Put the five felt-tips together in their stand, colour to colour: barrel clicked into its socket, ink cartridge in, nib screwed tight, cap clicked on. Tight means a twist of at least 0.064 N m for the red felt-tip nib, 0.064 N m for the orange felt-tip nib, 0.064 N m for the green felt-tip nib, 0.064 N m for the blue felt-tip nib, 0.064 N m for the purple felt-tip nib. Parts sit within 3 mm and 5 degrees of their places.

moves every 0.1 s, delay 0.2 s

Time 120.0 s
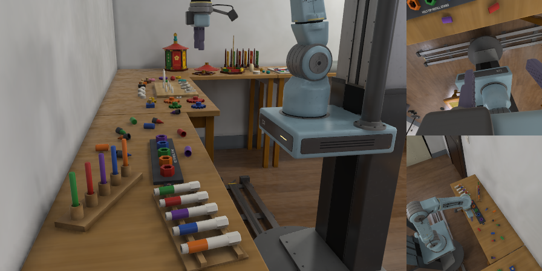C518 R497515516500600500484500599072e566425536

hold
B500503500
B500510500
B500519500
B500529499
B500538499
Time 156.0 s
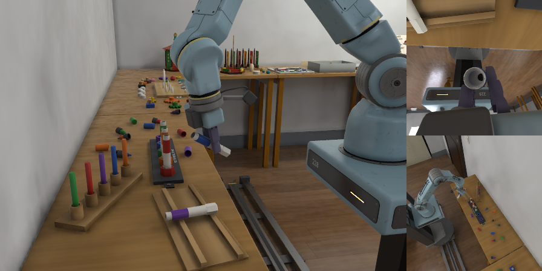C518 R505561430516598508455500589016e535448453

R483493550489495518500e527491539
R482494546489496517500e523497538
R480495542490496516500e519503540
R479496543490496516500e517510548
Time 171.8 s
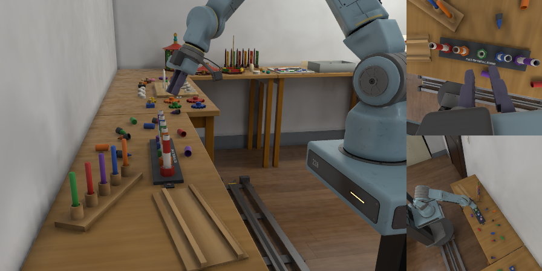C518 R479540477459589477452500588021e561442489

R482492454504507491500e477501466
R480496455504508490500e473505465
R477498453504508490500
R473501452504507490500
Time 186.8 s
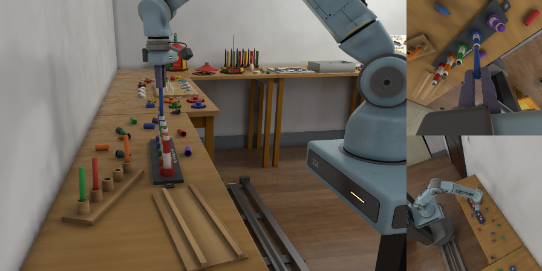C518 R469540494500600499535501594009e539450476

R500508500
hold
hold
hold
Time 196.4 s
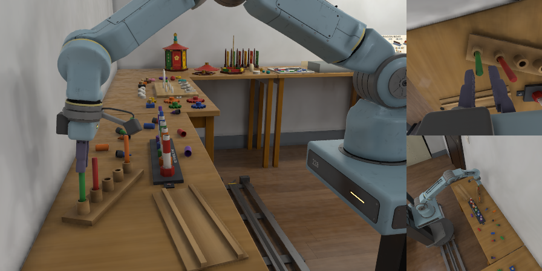C518 R441563404488599492483506598021e513474436

hold
hold
hold
hold
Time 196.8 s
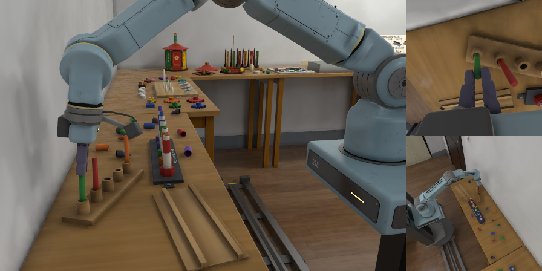C518 R441564404487599490483507598009e513474438

R500498500
R500492500
R500483501
R501468502500501500500
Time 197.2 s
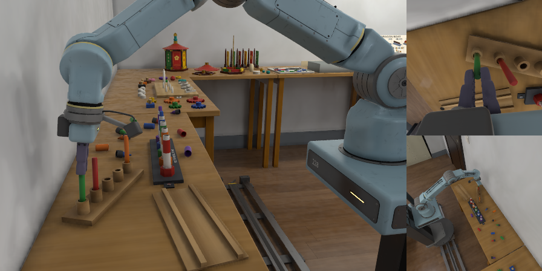C518 R441563404487599490483507598009e513474438

R502454504501504500500
R505447512502509499500
R508449522502514498500
R513457535502516498500
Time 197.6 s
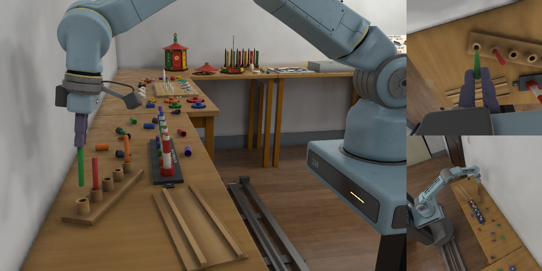C518 R442545406487599493489506599009e520465438

R517468545502516498500
R519481553502516498500
R521489557502517497500e521479524
R522496558502516497500
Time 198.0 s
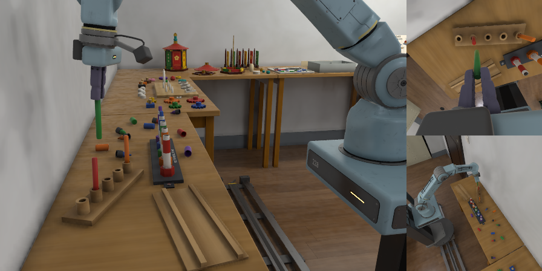C518 R448530422488599498511504599009e527455442

R522500558502514498500
R522503556501508499500
R523504557501504499500
R523506558
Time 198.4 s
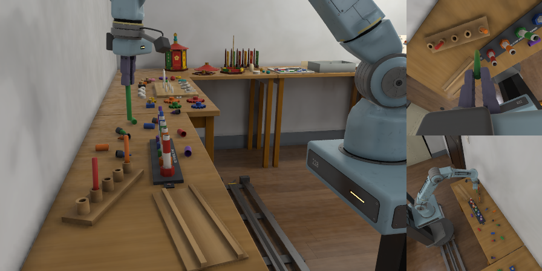C518 R458529447491600502533501594009e536447452

R523508556
R520511547
R515512537
R508514521
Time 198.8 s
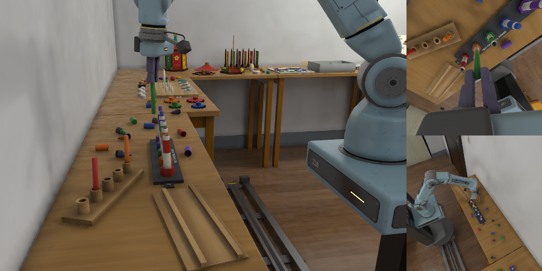C518 R468532471492600503535500594009e543443462

R503514508
R500508501
R500502500
hold
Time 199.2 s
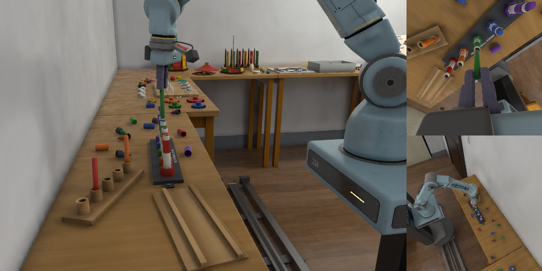C518 R472538479492600503535500594009e544443467

hold
R500501499
R500503500499500501500
R500505500
R500506500
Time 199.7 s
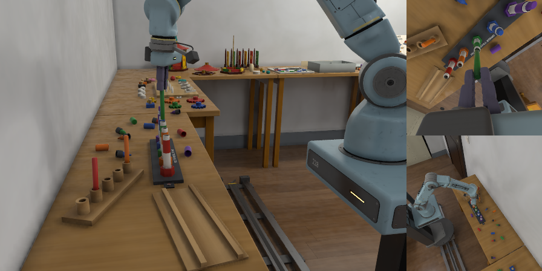C518 R472538479491600503535500594009e544443467

R500507499
R500507500
R500506500
R500508500
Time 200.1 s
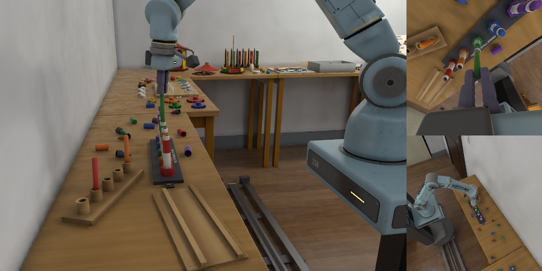C518 R472540479491600503535501594009e543444467

hold
hold
hold
R500513500
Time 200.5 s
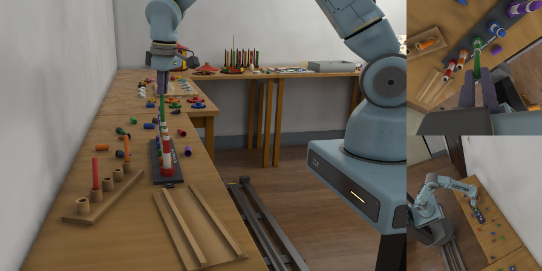C518 R472541479490600503535501594009e543444467

R500520500
R500525500
R500530500
R500532499
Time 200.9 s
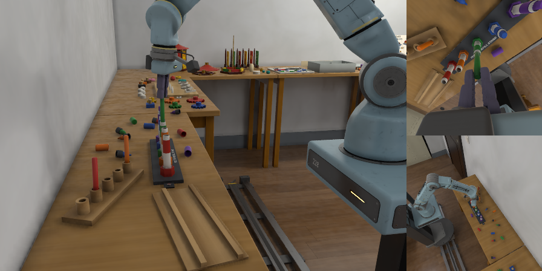C518 R472544479490599503535501594009e542445468

R500532499
R501530499
R501528500
R501525500
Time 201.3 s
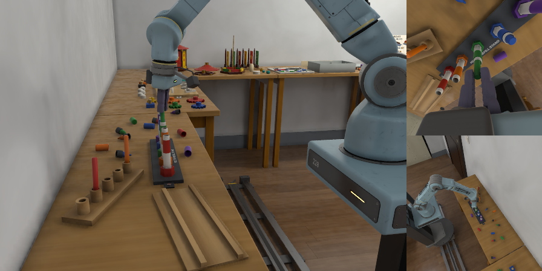C518 R471554479490599503535501594009e537449468

R500521500e491511507
R500515500
hold
hold
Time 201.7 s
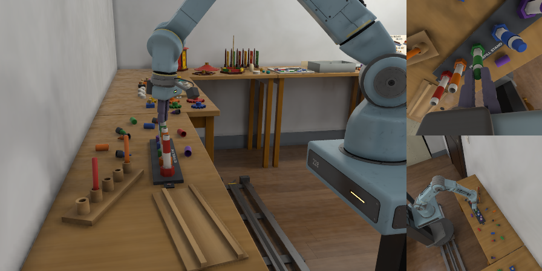C518 R471559479490599503535501594009e534452470

R501506499
R501502499499500499512
R501501499
hold
hold
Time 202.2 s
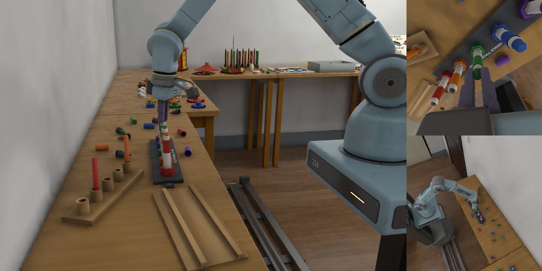C518 R471559479491600503535501594013e535452470

R500499500
R499494499
R498489497500499500500
R497484494500498500500
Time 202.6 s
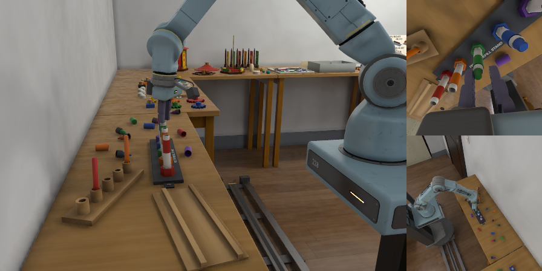C518 R472559479491600502535501594021e535452470

R494483490500496499500
R487486480500490498500
R480493469500483497500
R474497460500478496500
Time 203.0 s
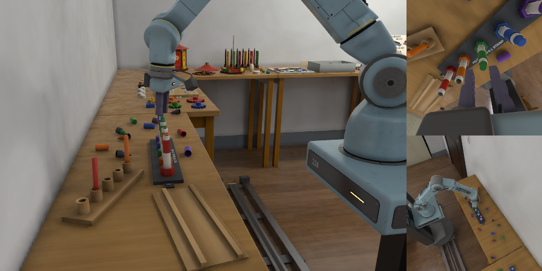C518 R469552475492600502530501595021e536450468

R472500457500477496500
R474504460500478496500
R478506467500481497500
R486508479500488498500
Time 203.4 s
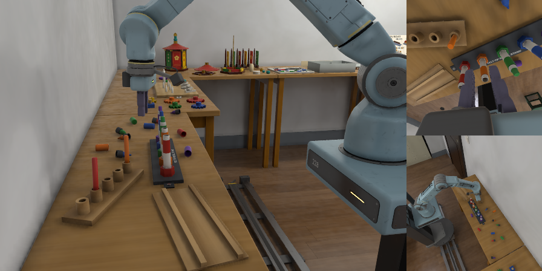C518 R458551458497600500498500600021e527458462

R494510490
R498507497500499500500
hold
R500500500
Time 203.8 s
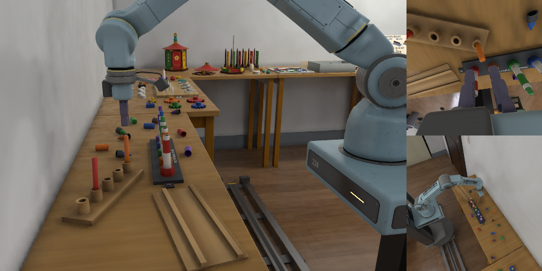C518 R453554450500600500483500599021e522462459

hold
R500501500
R500508503498500501500
R500516505495500502500
R500519505494500501500
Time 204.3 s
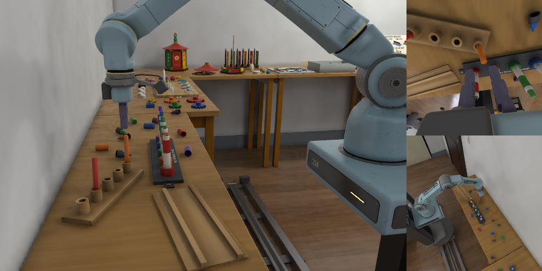C518 R453555450500600500483500599021e522462459

R500517504495500501500
R499511503
R500505502499500501478
hold
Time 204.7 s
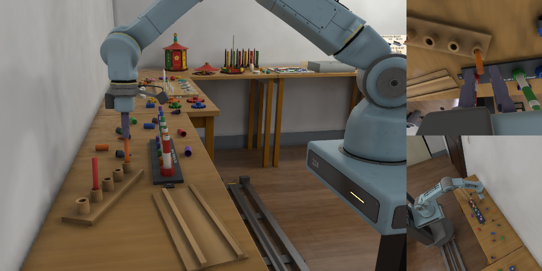C518 R453562452498600493483507598021e520466465

hold
hold
hold
hold
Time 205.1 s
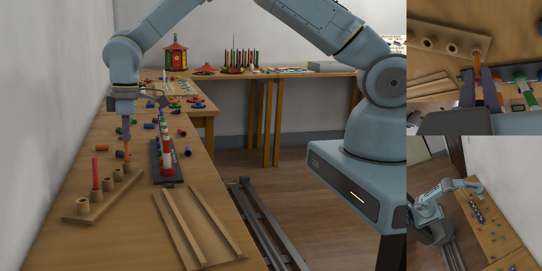C518 R453564452497600492483508598010e520466466

R500499500
R500493500
R500485501
R502473502500501500500
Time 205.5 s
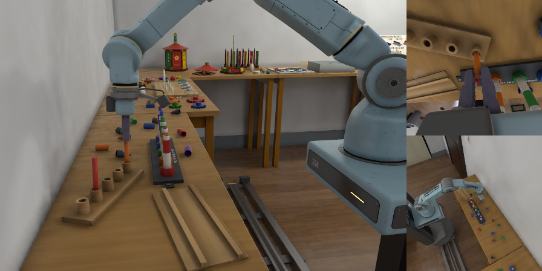C518 R453564452497600492483507598009e520466465

R505463504500502499500
R515458508502507499500
R526456513504511499500e532466498
R536460517504513498500
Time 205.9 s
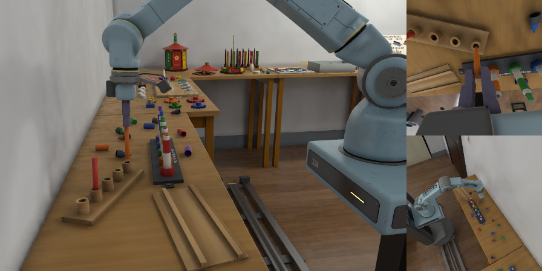C518 R454553453498600492484508598009e525461465

R538467519504513498500
R534482516503510498500
R526496512502507498500
R513508508
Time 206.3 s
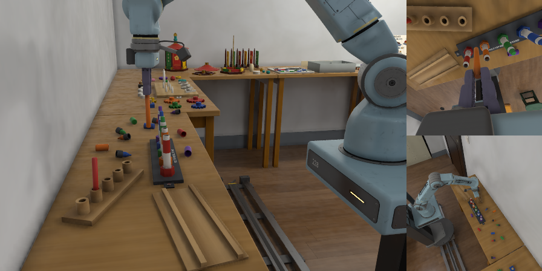C518 R469534461498600499504502600009e543444463

R504512503
R500509500
hold
R501500500
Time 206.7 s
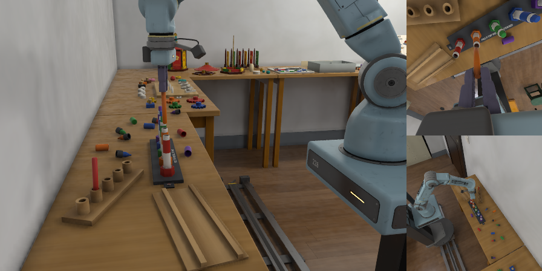C518 R474537463500600500509500600009e544443464

hold
R500501500
R499502501501500501500
R499504501501500502500
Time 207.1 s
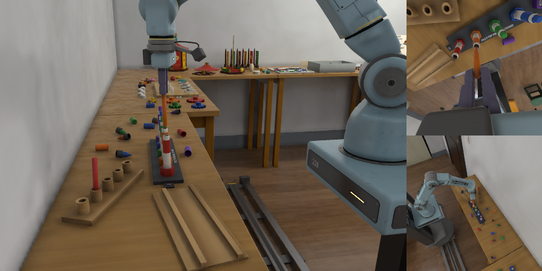C518 R475538463500600500509500600009e544443464

R499505501
R500506501
R500507500
R500507500
